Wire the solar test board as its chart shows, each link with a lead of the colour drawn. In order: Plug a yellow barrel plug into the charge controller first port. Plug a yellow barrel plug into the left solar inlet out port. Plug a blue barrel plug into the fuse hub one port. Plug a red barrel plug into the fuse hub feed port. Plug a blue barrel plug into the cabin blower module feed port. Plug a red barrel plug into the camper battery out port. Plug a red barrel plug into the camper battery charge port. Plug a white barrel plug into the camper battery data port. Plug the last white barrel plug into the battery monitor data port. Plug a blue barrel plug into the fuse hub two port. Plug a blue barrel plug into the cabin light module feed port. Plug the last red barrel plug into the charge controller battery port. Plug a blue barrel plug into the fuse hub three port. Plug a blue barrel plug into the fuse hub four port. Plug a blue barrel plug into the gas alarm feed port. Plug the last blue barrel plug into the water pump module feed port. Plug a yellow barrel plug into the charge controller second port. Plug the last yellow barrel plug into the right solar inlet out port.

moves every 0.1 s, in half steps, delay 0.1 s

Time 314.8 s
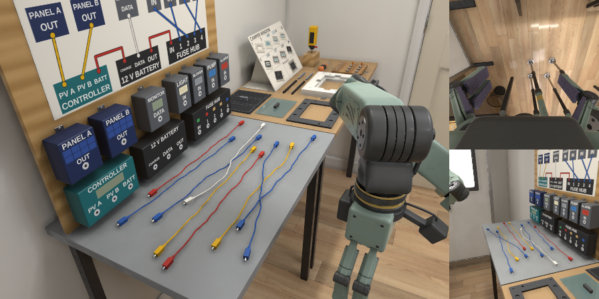C530 R549611342500600500558500581120e570576426

hold
B503498501
B510494502
B520488504
B530481506
B538476509
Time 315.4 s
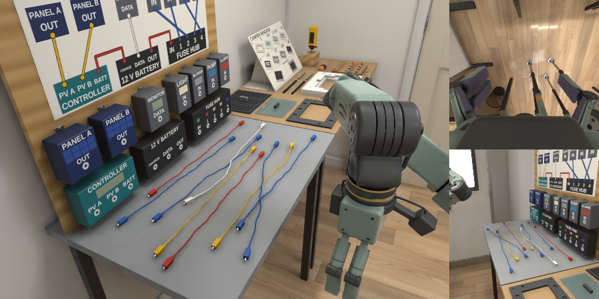C530 R546611347500600500557500582120e567576430

B545471510
B550469511
B555466512
B557465513
B554466512
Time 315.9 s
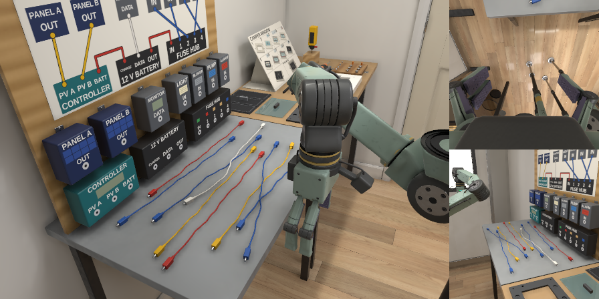C530 R533611371500600500554500584120e552576453

B552467512
B549470511
B544473510
B538477508
B528482506
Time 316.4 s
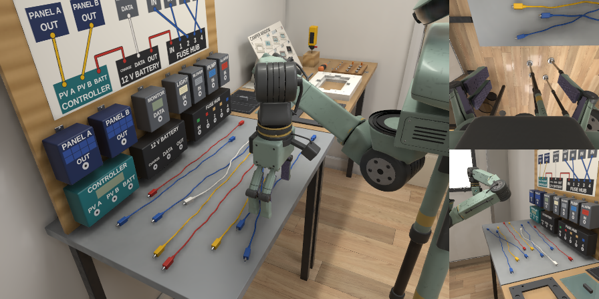C530 R519611394500600500550500586120e534576478

B518488504
B509494503
hold
hold
hold
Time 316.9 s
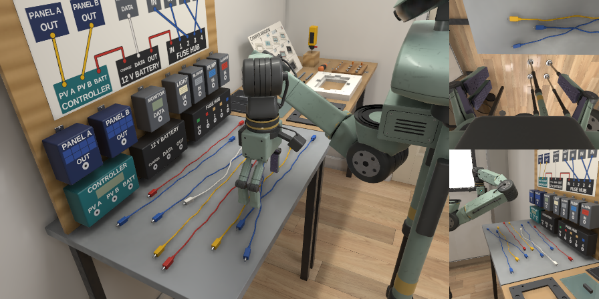C530 R516611400500600500549500587120e528576486

hold
hold
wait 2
R501500498
R505502496498502496500
R512506491493504491500e502502504
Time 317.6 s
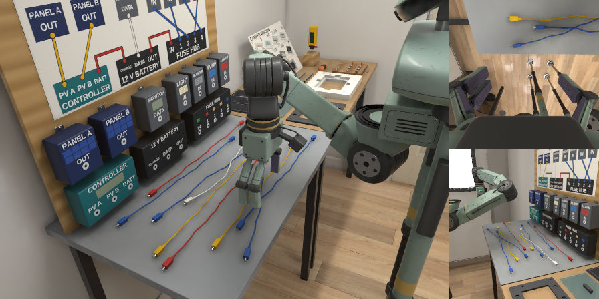C530 R516611400500600500549500587120e528576486

R519510484489508487500e505502508
R527510479487510483500e505504508
R535510472484514476500e504508509
R541508466481518470500e504512512
R545504460478524463500e508510514
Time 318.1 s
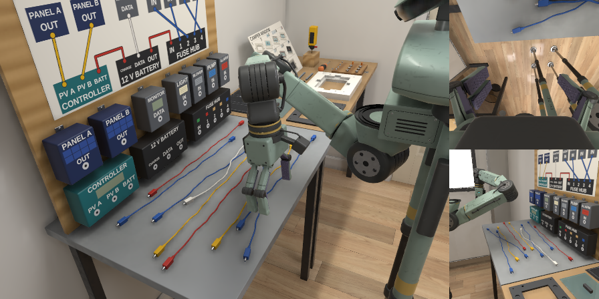C530 R522614395514598489556501583120e529577487

R548496452475528459500e509512517
R548486447474534454500e510514518
R547474442473540444500e513516522
R537462438472546439500e514518523
R523448435473552432500e513522524
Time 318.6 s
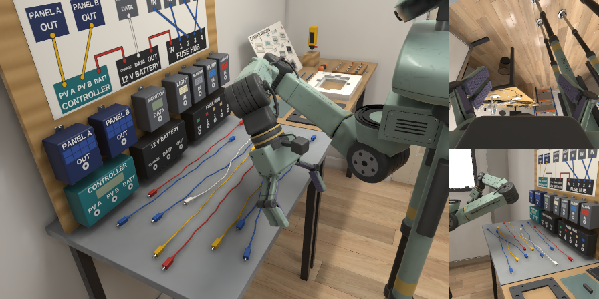C530 R535611381544581461576490564120e531579491

R504436435474558426500e515524525
R480428437477564418500e518522527
R450426444478566412500e520522526
R417430455481570404500e521524527
R385442470484574399500e524528531
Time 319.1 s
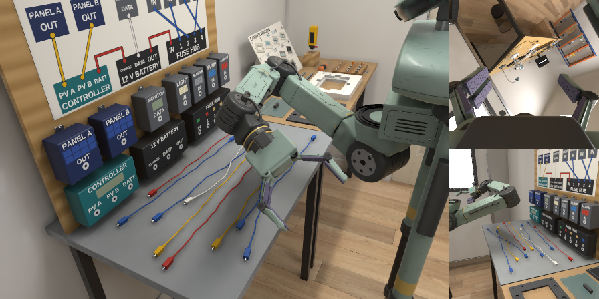C530 R533594365551533420578443526120e535583497

R359464490487576394500e526528530
R339494511488576388500e528528531
R328530534491578383500e529528529
R328570557493578379500e531528530
R346610578493576379500e532528529
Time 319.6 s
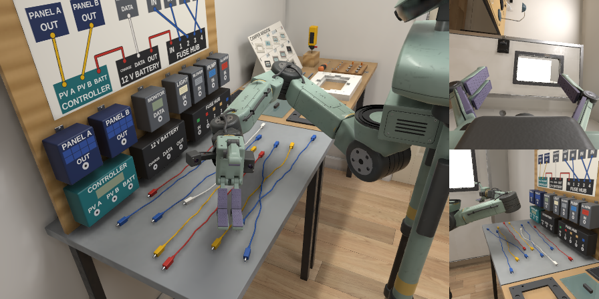C530 R495589364495496400499400504120e542589504

R371646598496576379500
R407652593501568386500
R444622569506558405500e505514508
R473598549511550420500e491510499
R493564526517538438500e477502488
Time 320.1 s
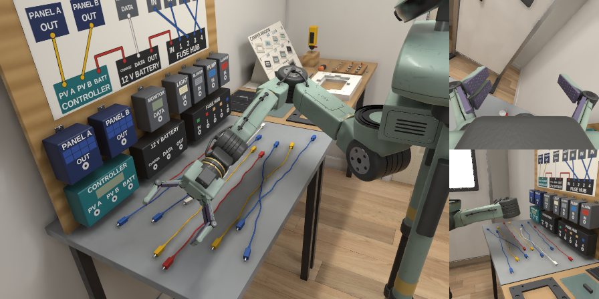C530 R465622385446528421423447534120e547595509

R502510497521526461500e458490472
R505468477522516478500e449484465
R498474499524516479500e459482468
R493498535527520474500e472486476
R494514557527520470500e482494484
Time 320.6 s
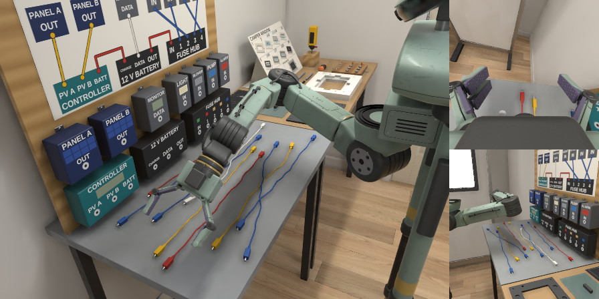C530 R465626387445561443417470547120e538594503

R503516560525516466500e486498489
R512514558523514465500e487496490
R520510552521510468500e487496487
R526506546520506470500e491496492
R529500541518504471500e491496492
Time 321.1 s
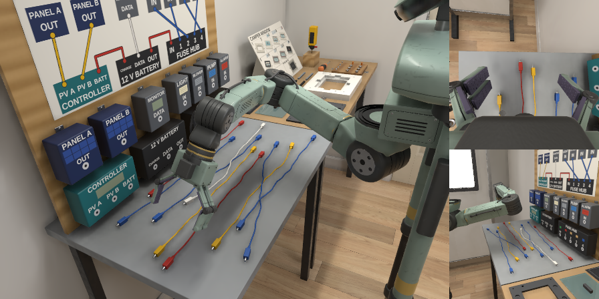C530 R467629402461585466417483554120e535593500

R529496536515502474500e491498492
R526496530513500478500e492496493
R525496524512498479500e492496493
R521494520509498482500e494496494
R516494516506498487500e496498495
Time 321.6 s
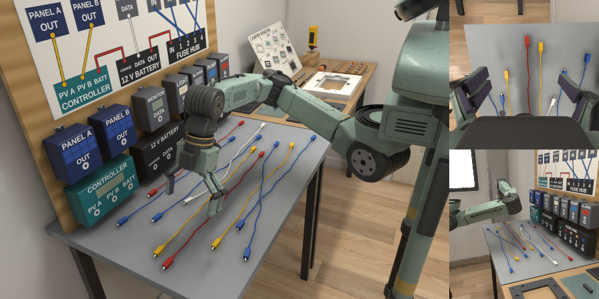C530 R474629410479595477416494553120e533593498

R512494512505498491500e497500498
R508498507503500495500
R503500502
hold
hold
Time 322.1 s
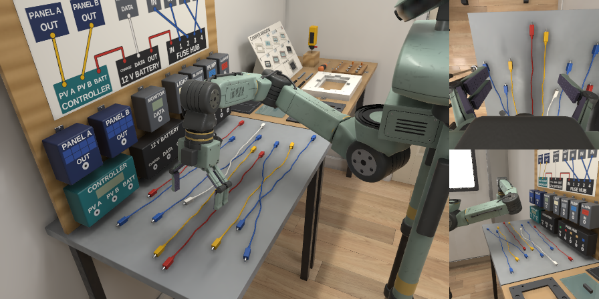C530 R478627414489598481415500552120e532593498

R484514495500500500460
R464530490500500500460
R440546483500498500460
R426558479500498500460
R423564477500500500460e455524459
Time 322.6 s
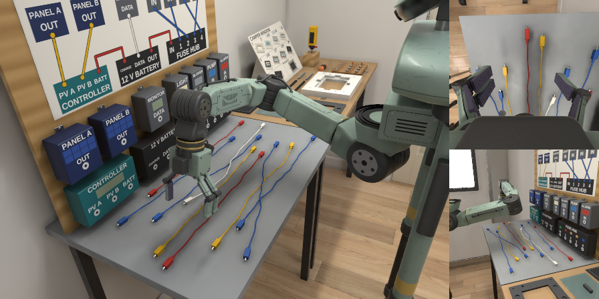C530 R470633412489598481414500552107e527596495

R427560477502500501460
R445542483501500503460
R464526490499500502460
R483512497499500502460
R497504498501500503463
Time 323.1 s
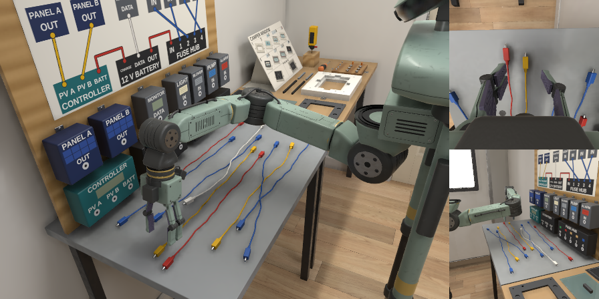C530 R454646407490598482414501551066e518602486

hold
hold
hold
hold
R500512500498498499500
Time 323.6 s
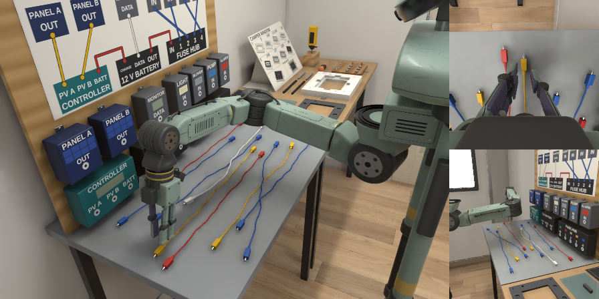C530 R453647406489598482414500551024e518602486

R500526500498496499500
R500534500500496500500
R500530500
R500526500
R500520500e502506504
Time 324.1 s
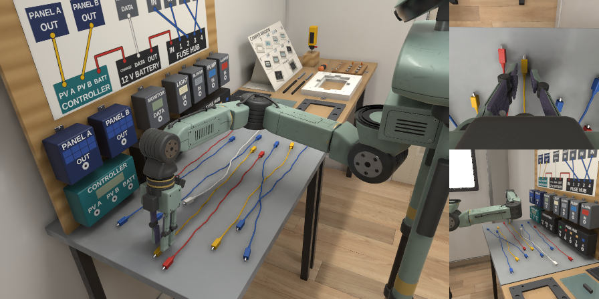C530 R453653406489598481413500549024e518606486

R500510500e500498500
hold
hold
R500502500500500500476
hold
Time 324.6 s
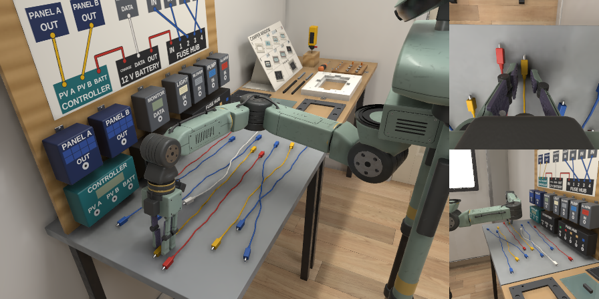C530 R453655406490598481413500549024e518606486

hold
hold
hold
hold
hold
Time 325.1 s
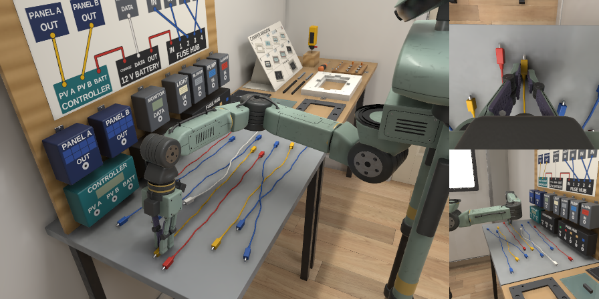C530 R453655406490598481413500549012e518606486

hold
R500480500
R500456500500504500500
R501428498500514500500e501458494
R502410497500528500500e503442490
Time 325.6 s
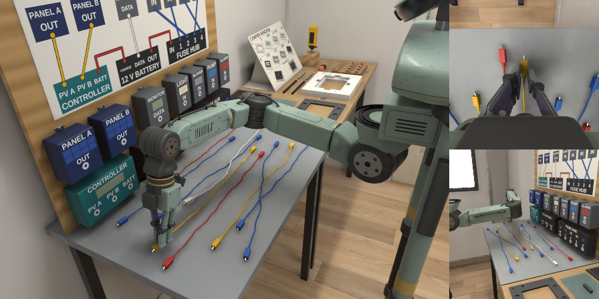C530 R453649406489598481414500551012e518604486

R501398494499542502500e506434487
R503400495499552502500e506434483
R503402495500556500500e508432479
R503404495500556500500e508430475
R501406494499556502500e510430471
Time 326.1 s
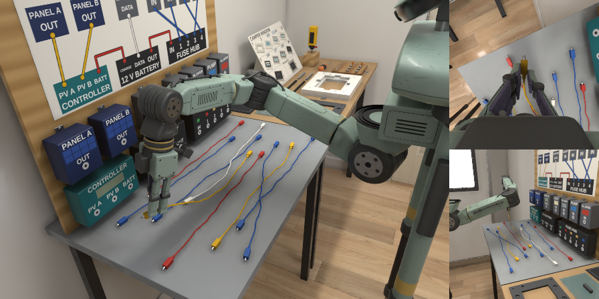C530 R454623405481597488444500583012e519587482

R499406497499556502500e502450469
R490422508499556502500e495470469
R479446520499556502500
R465504528500554500500
R456564527502550501500
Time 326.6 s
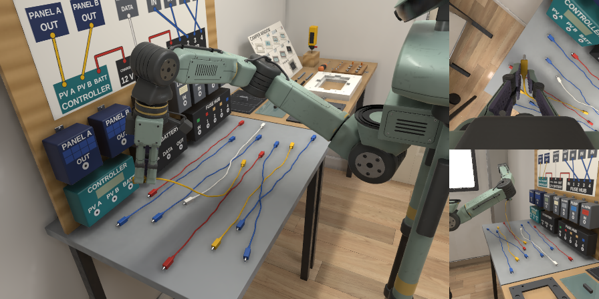C530 R451603407476597498493501600012e520575475

R453604520501546503500e483534501
R457616514501540503500e481540500
R455616513499536502500e477544495
R451604515499530502500e476544490
R441582525499526502500e475538483
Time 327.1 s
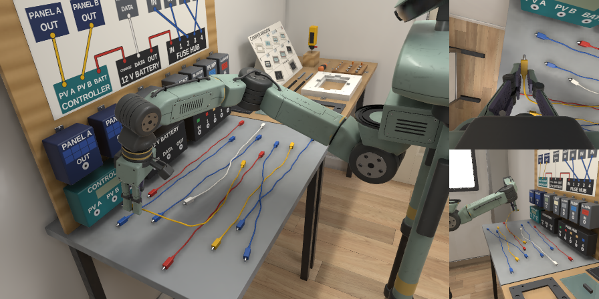C530 R440628412477597507530500596012e515583473

R431560529501522503500
R427540533502516501500
R431526533502512501500
R447516526501508503500
R465510516501504503500
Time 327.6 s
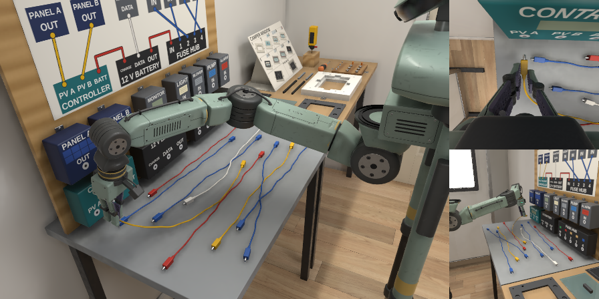C530 R421643421479597512549499587012e508592465

R483504509
hold
R499500502
hold
hold
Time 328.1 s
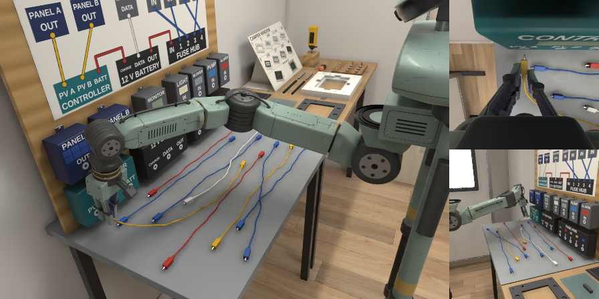C530 R418644422478597513549500587012e507594463

hold
R495502501
R487502506
R486502508
R486502508e498496492
R486500508
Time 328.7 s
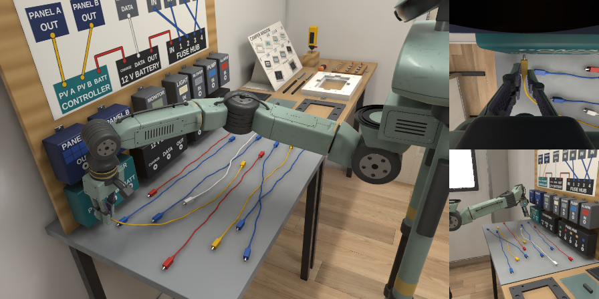C530 R415645423479597513549500587012e506594462

R483500509
R483502509
R483502509
R485502510500500504500
hold
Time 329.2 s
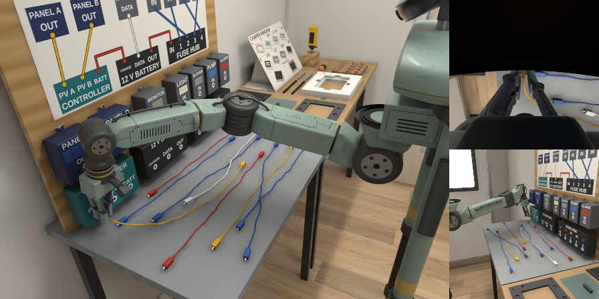C530 R414644424480597512549499587012e505594459

R494504506
R503502499
R504502498
hold
hold
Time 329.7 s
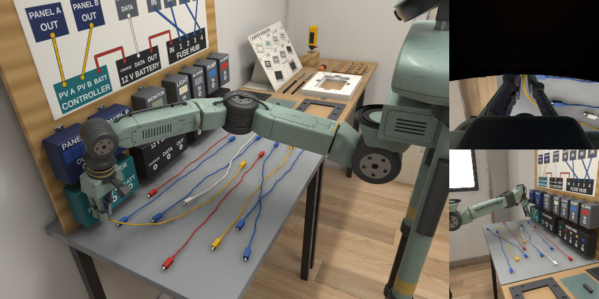C530 R413644425477597512549500587012e506594461

R503502499501500498512
hold
hold
hold
R508494495
